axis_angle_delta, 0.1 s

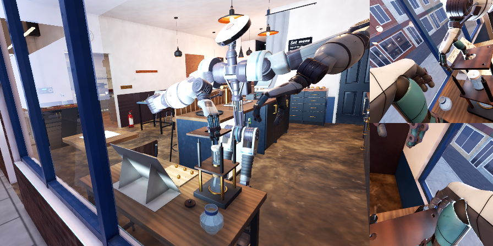R 550 157 1072, 2 1 -100, 70 71 2, 75, tips 22 8 153, 34 105 155, 8 102 154. L 487 392 1156, 19 -17 -97, -74 63 -25, 68, tips 21 -14 153, 34 -102 155, 9 -102 154. Base. Camera 1310 658 1338, -73 -65 -22, -65 76 -6

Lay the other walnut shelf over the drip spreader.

right position: 0.1 1.9 -0.1; rotation: -0.85 0.53 0.02 0.9; gripper: 6.1; thumb: 0.0 1.7 -0.1; index: -0.2 -0.7 -0.1; middle: 0.0 -0.8 -0.2
left position: 0.0 0.1 0.0; gripper: 6.8; thumb: 0.0 0.0 0.0; index: 0.0 0.0 0.0
base: 0.0 0.0 0.0
